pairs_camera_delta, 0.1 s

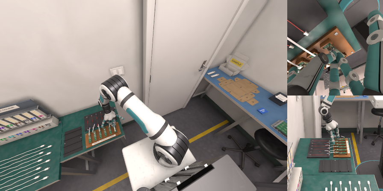R -275 270 919, 18 88 44, 36 36 -86, 0, tips 0 -6 148, 97 -32 141, 7 3 150, -5 3 150, -101 -32 139. Base. Camera 1731, 0 -63 -77

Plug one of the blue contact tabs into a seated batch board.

position x=+0 y=+3 z=+3 thumb thumb_x=+0 thumb_y=+8 thumb_z=-4 index index_x=+0 index_y=+0 index_z=-1 middle middle_x=-8 middle_y=-6 middle_z=-4 ring ring_x=+7 ring_y=-5 ring_z=-4 little little_x=+0 little_y=+0 little_z=+0 | base forward=+0 left=+0 turn_left=+0.0
